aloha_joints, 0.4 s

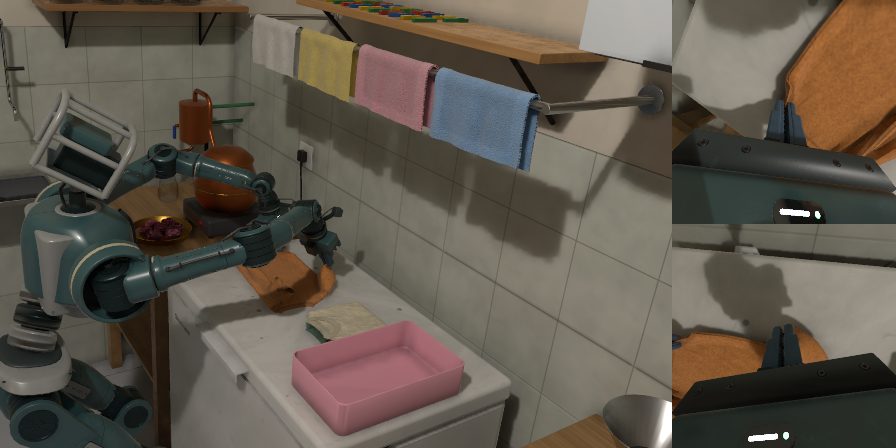R joints 105 17 -109 61 -83 58 24, 680 -91 60, 47 15 -87, 35 -94 3, 4. L joints 108 18 -117 63 -68 63 -25, 634 107 27, 25 -14 -96, -89 -43 -17, 3. Torso joints 261. Base. Camera -292 -1583 927, 51 77 -39, 85 -52 8
[1.886, 0.314, -2.041, 1.104, -1.190, 1.106, -0.440, 0.03, 1.840, 0.304, -1.904, 1.073, -1.455, 1.005, 0.419, 0.03, 0.261, 0.000, 0.000, 0.000]

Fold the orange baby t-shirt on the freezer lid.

[1.936, 0.396, -2.053, 1.287, -1.289, 1.006, -0.496, 0.05, 1.955, 0.381, -1.959, 1.345, -1.575, 0.999, 0.742, 0.05, 0.261, 0.000, 0.000, 0.000]
